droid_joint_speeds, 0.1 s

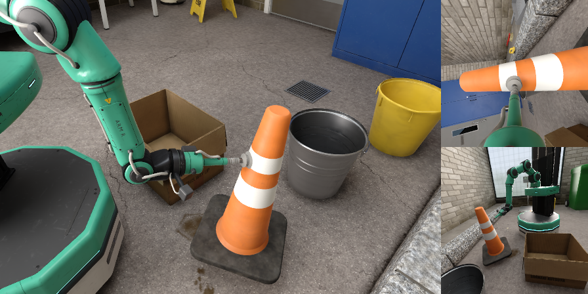R joints 6 49 50 73 -27 -69 94, 658 54 387, 92 33 -23, -22 -8 -97, 0. Torso joints 268. Camera 591 -522 913, 0 77 -64, 100 1 1

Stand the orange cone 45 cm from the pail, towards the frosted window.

[0.00, 0.29, -0.03, -0.22, 0.01, -0.03, -0.02, 1.00, 0.000]
